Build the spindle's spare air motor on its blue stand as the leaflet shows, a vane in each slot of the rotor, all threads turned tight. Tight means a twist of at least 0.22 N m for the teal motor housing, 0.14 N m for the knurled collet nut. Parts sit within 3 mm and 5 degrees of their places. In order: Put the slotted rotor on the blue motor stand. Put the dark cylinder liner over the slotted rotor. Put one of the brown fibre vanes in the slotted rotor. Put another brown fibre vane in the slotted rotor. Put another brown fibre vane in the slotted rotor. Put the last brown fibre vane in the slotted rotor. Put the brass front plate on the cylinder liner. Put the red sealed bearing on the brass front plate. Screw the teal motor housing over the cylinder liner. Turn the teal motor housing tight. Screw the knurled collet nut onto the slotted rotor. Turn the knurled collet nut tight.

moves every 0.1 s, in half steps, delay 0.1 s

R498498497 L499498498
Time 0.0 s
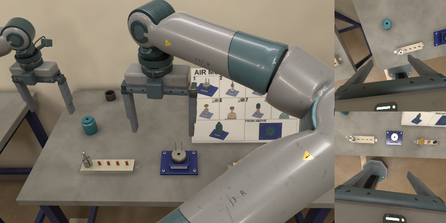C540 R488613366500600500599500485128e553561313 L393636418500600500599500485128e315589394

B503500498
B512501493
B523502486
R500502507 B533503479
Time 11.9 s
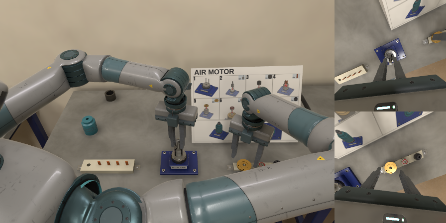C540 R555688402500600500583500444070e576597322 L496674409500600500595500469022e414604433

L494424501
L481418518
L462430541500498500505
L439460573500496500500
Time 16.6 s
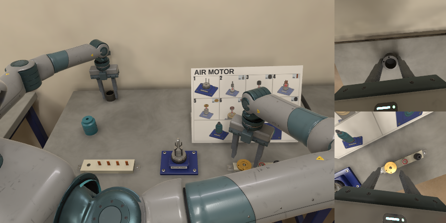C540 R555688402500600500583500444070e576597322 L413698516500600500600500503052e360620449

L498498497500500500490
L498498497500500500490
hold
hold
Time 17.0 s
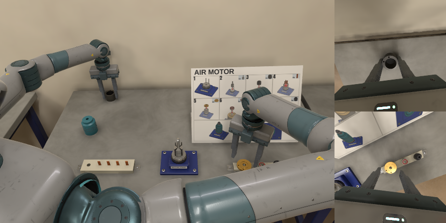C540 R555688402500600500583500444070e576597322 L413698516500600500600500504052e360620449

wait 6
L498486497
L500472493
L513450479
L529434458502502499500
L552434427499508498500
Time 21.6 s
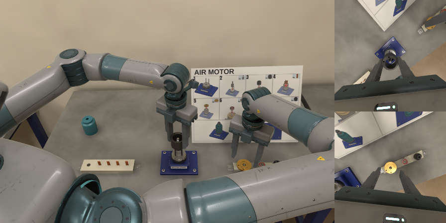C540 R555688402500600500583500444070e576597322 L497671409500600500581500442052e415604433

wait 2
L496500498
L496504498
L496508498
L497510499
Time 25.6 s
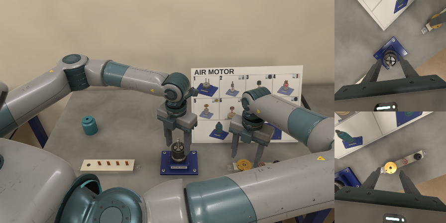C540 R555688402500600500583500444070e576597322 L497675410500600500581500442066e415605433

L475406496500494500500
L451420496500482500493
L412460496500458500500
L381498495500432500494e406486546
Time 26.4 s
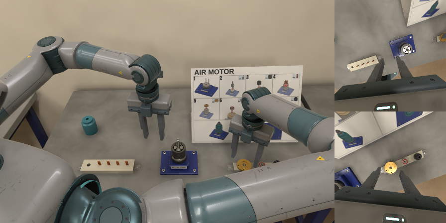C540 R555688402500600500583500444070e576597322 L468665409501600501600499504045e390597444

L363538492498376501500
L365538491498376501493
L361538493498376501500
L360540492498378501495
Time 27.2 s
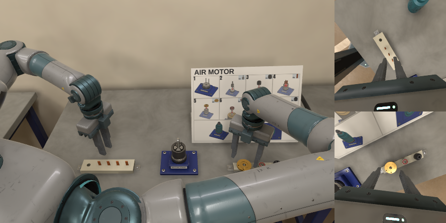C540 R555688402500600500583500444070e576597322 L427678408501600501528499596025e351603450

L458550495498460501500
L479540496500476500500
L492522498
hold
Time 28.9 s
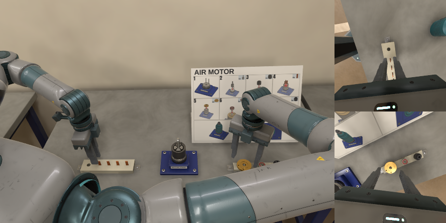C540 R555688402500600500583500444070e576598322 L420690407500600500504500600022e347612449

L499518498
hold
L496504498500500500478
hold
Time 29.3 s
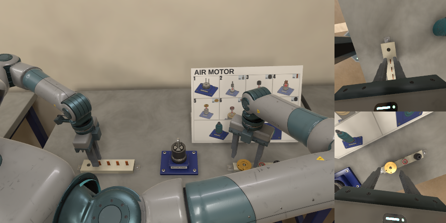C540 R555688402500600500583500444070e576598322 L420692407500600500504500600022e347614449

hold
hold
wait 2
L497488499
L499472498
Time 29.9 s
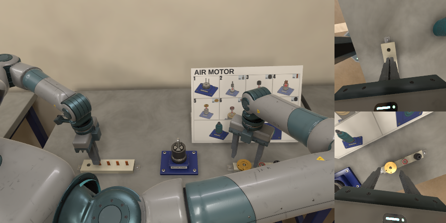C540 R555688402500600500583500444070e576598322 L420692407500600500504500600002e347614449

L499446498
L506426499
L532414502500506500500e529434502
L563414505500512500500
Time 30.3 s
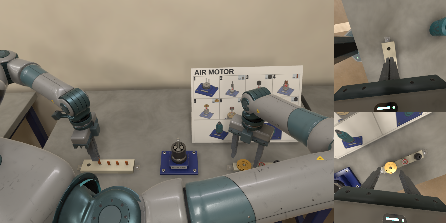C540 R555688402500600500583500444070e576598322 L421682408501600500505500600002e348606450

L596422506500524500500
L621430508500534500500
L633438510500544500500
L638440510500550500500
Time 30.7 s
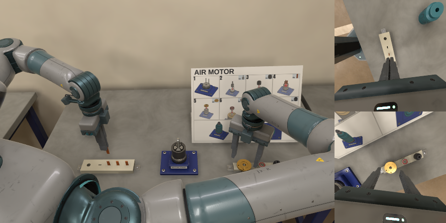C540 R555688402500600500583500444070e576598322 L436671409500600500518500598002e365598449

L638442510502554499500
L638442510501554497500
L638444510501554497500
L639448511501552497500
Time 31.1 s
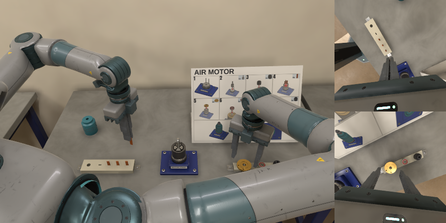C540 R555688402500600500583500444070e576598322 L460661410499600500547501588002e385594445

L641460515502548499500
L639476516502542499500
L619502513502532499500
L594528510502520496500
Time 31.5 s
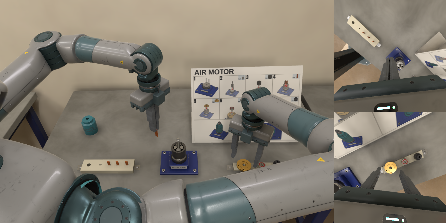C540 R555688402500600500583500444070e576598322 L483655413499600499568502573002e405593438

L559550505502510496500
L529560502
L509554499
L501540497
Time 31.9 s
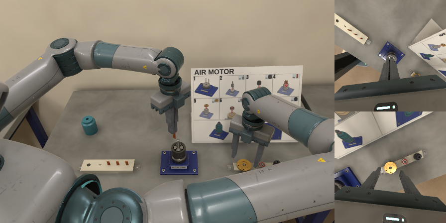C540 R555688402500600500583500444070e576598322 L493663413500600500573501568002e411598435

L499522498
hold
hold
hold
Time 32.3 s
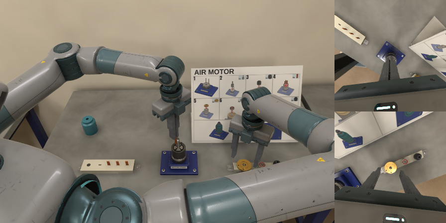C540 R555688402500600500583500444070e576598322 L493667413500600500573500568002e411600435

hold
L496498498
hold
L498502497
L498506497
L499510498
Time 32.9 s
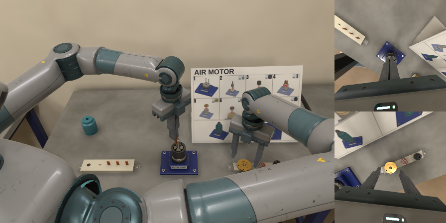C540 R555688402500600500583500444070e576598322 L493668413500600500573500568002e411600435

L499510498
L499512498
L498512497
L496512498
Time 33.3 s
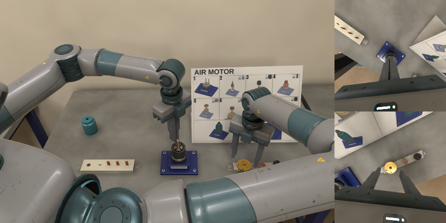C540 R555688402500600500583500444070e576598322 L494670413500600500573500568002e411601435

L496510498
L497510499
L497510499
L497512499
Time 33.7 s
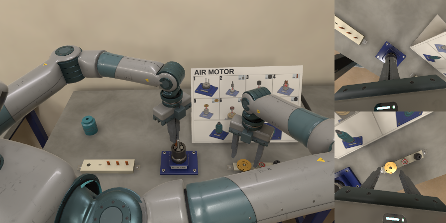C540 R555688402500600500583500444070e576598322 L493672413500600500573500568002e411603435

L499512498
L497512499
L497510499
hold
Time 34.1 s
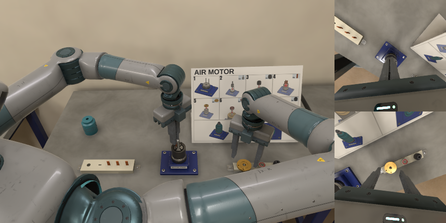C540 R555688402500600500583500444070e576598322 L494674413500600500573500568002e411604435

hold
hold
hold
L496498498500502500511
hold
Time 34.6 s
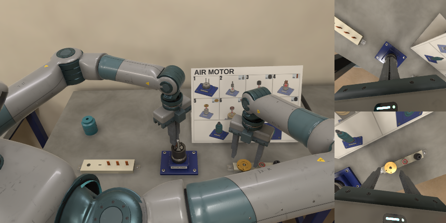C540 R555688402500600500583500444070e576598322 L494675413500600500573500568010e411604435

hold
L499498498
L499492498
L499478498
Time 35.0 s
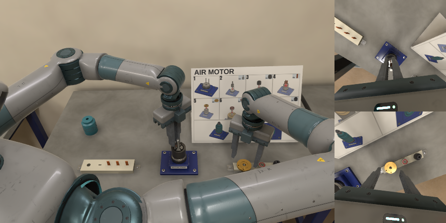C540 R555688402500600500583500444070e576598322 L494675413500600500574500568013e411604435

L497454499
L497428499
L479420496500496500500
L449432493500490500500
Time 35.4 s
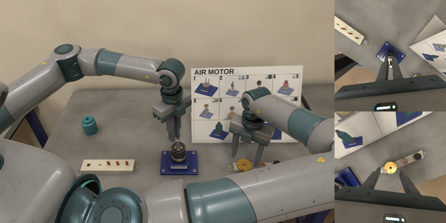C540 R555688402500600500583500444070e576598322 L493666413500600500573500568013e411599435

L412464489500480500503e430470532
L378502486500468500500
L356532485500454500500
L345548482498444501500
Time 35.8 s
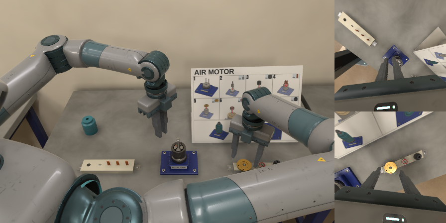C540 R555688402500600500583500444070e576598322 L477663411501600501562499579016e397595442

L343554481498438501504
L342554479498436501500
L344554480498438501500
L349554480498442501500
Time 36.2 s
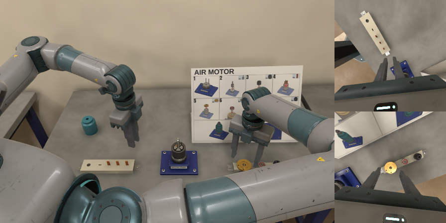C540 R555688402500600500583500444070e576598322 L452672409501600501531499595020e376599448

L370558484498452501500
L401564486498464501500
L438562490498474501503
L466552494499484503500e479534503
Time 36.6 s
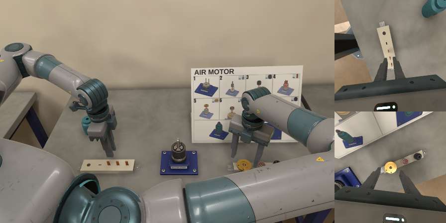C540 R555688402500600500583500444070e576598322 L434682407501600500508500600021e361606450

L485534497e494522501
Le498508501
L496506498500498500500
hold
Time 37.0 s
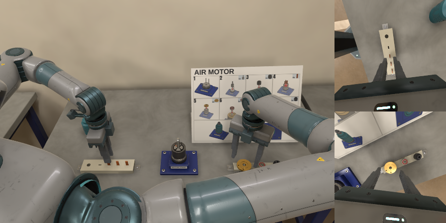C540 R555688402500600500583500444070e576598322 L432686407500600500504500600023e360609450

hold
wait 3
L497504499
L499512498
L499520498
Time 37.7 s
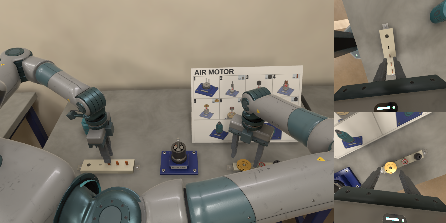C540 R555688402500600500583500444070e576598322 L432687407500600500504500600023e360610450

L499526498
L497524499
L497518499
hold
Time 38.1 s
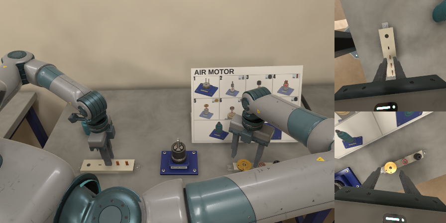C540 R555688402500600500583500444070e576598322 L432691407500600500504500600023e360613450

L496504498500500500477
hold
hold
hold
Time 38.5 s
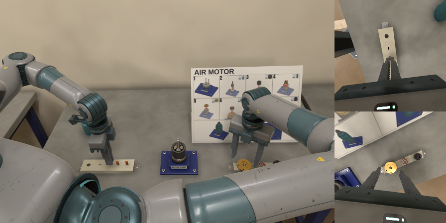C540 R555688402500600500583500444070e576598322 L432692407500600500504500600002e360613450

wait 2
L497486499
L499470498
L502440499
L509418499500502500500
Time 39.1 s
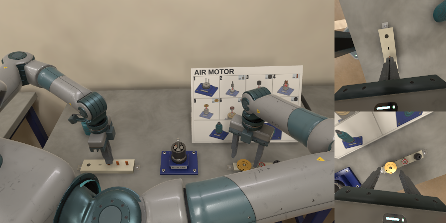C540 R555688402500600500583500444070e576598322 L432689407500600500504500600002e360610450

L539406500500510500500e537434497
L575408498500520500500e568432493
L610416498500532500500
L632424496500544500500
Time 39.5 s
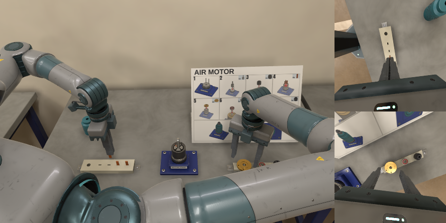C540 R555688402500600500583500444070e576598322 L440675407500600500510500599002e369600449

L642428498500552500500
L644432497500558500500
L646434496501560497500
L646438496501562497500
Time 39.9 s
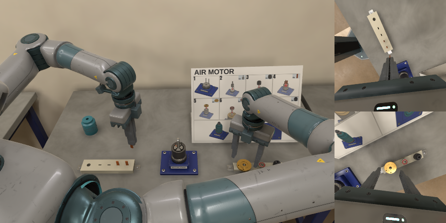C540 R555688402500600500583500444070e576598322 L463663407499600500539501592002e391594443

L650448495501558497500
L650464495501552497500
L636492494502540496500
L612520497502530496500
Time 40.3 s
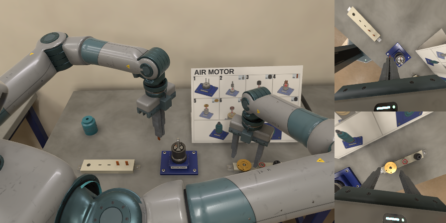C540 R555688402500600500583500444070e576598322 L491655406499600499568502573002e411592434

L572546500
L533560501
L509558504
L497544502
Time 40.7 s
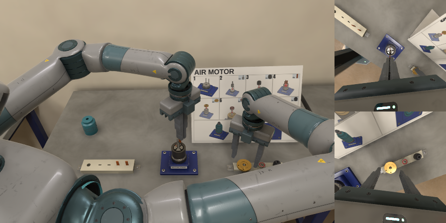C540 R555688402500600500583500444070e576598322 L500662405500600500573500568002e419598430

L497526502
hold
hold
hold
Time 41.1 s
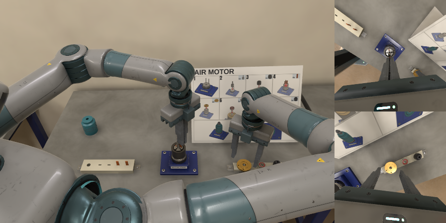C540 R555688402500600500583500444070e576598322 L500667406500600500573500568002e418600430

L496498498
hold
L496500498
L496504500
L496508500
L496510500
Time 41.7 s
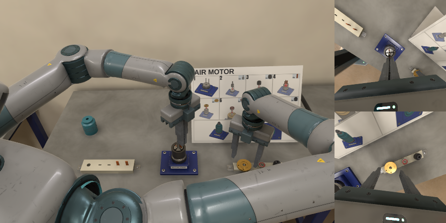C540 R555688402500600500583500444070e576598322 L500668406500600500573500568002e418600430

L497510499
L497510499
L497510499
L497510499
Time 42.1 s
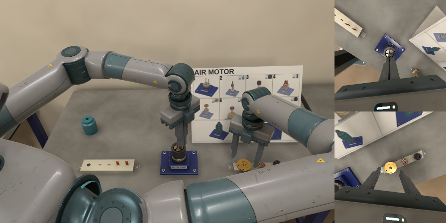C540 R555688402500600500583500444070e576598322 L500670406500600500573500568002e418601431

L497510499
L497510499
L497510499
L496510498
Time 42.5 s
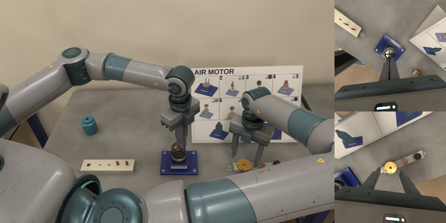C540 R555688402500600500583500444070e576598322 L500672406500600500573500568002e418602431

L496512498
L498512497
L499512498
L499510498
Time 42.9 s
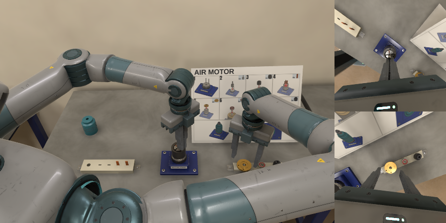C540 R555688402500600500583500444070e576598322 L500674406500600500573500568002e418604431

L497510499
L497510499
L497508499
hold
